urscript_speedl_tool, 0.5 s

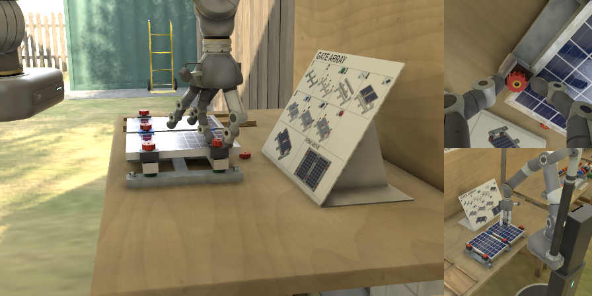R -10 247 1082, 0 100 0, -68 0 73, 34, tips 0 -30 176, 30 125 157, 0 28 178, -30 124 157. Base. Camera 348, 0 25 97, 100 1 0

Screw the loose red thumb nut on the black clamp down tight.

speedl(in_tool([0.002, -0.001, 0.002, 0.00, 0.00, -1.25]), a=5)
rq_move(240)
set_thumb([0.000, 0.009, -0.003])
set_index([0.000, -0.007, 0.005])
set_middle([0.000, -0.015, -0.005])
set_ring([0.000, -0.008, 0.006])
set_base([0.000, 0.000, 0.000])
